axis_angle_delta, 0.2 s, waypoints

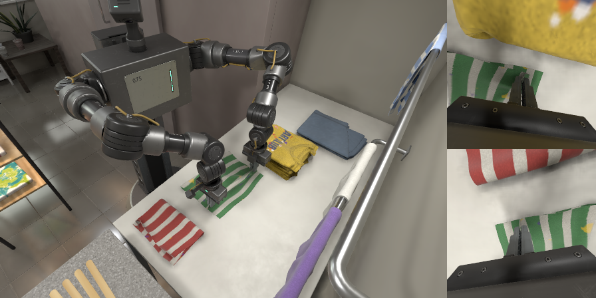R 547 -53 854, 0 0 -100, -99 -14 0, 3. L 536 197 855, 0 0 -100, 99 14 0, 4. Base. Camera 919 -364 1649, -50 49 -72, 67 74 4

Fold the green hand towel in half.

right position: 0.2 -0.1 -0.2; rotation: -0.26 -0.96 -0.10 0.2; gripper: 0.0
left position: 0.2 0.1 -0.3; rotation: 0.37 -0.93 0.08 0.3; gripper: 0.6
